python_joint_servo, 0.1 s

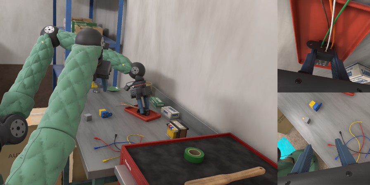R joints 105 -1 -53 96 -71 91 4, 467 310 226, -12 51 -85, 97 24 0, 50. L joints 20 135 -30 111 -36 53 146, 542 674 24, 39 -17 -91, 40 92 0, 31. Torso joints 295. Camera 929 -486 522, -33 89 -31, 92 38 11
right.servo_j([1.832, -0.017, -0.931, 1.681, -1.236, 1.587, 0.069])
right.gripper.move(0.050)
left.servo_j([0.357, 2.363, -0.518, 1.933, -0.633, 0.931, 2.541])
left.gripper.move(0.031)
torso.move(0.295)

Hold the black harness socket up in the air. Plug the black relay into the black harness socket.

right.servo_j([1.832, -0.018, -0.932, 1.679, -1.236, 1.588, 0.067])
left.servo_j([0.355, 2.361, -0.519, 1.934, -0.635, 0.928, 2.541])
left.gripper.move(0.021)
